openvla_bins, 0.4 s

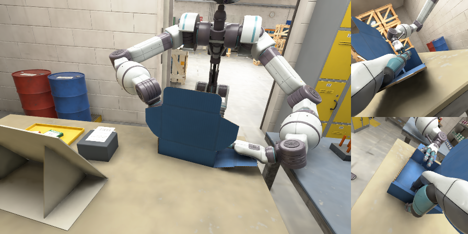R -44 109 858, -21 85 48, 92 34 -19, 10, tips 21 40 152, 30 69 151, 6 72 152. L 223 194 807, -51 64 58, 80 60 3, 35, tips 72 -128 92, 36 -178 119, 7 -188 127. Base. Camera 498, 6 -90 -44

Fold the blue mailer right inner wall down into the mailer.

128 121 125 118 140 102 54 128 125 128 128 139 130 128 133 130 128 128 128 128 128 128 43 128 128 128 128 129 129 128 127 127 128 128 128
